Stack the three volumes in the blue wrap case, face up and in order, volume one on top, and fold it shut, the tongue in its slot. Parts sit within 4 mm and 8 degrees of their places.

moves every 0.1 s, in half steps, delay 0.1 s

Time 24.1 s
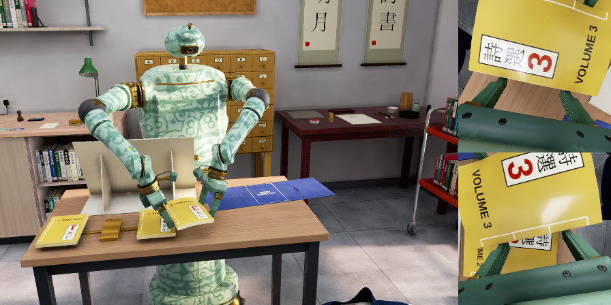C518 R449658551531594515543500410091e387569585 L482656566470594486457500590091e532568627

B501508512
B501509514
B501510515
B501510517
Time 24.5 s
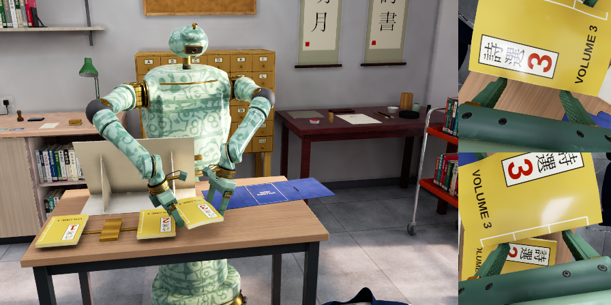C518 R457658552530594515546500411091e392569584 L489656568470594485454500589091e537568630

B501510517
B501510517
B501510516
B501509515
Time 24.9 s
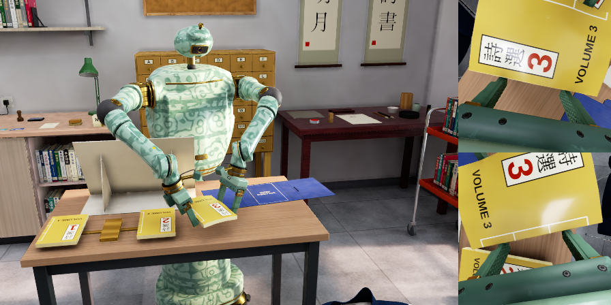C518 R470658554529594517551500414091e405569582 L501656571471594483449500586091e546568637

B500509513
B500508511
B500506509
B501504507
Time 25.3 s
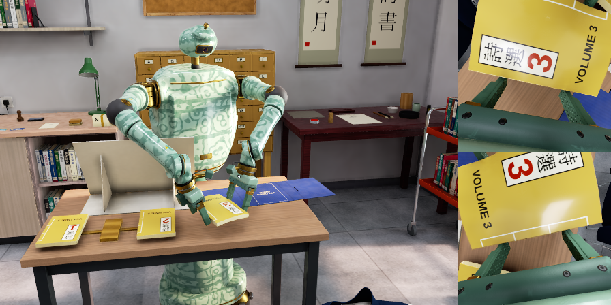C518 R478658556528594518554500416091e412569581 L509656574471594482446500584091e551568641

B501502504
B500501503
B500503505
B500505508
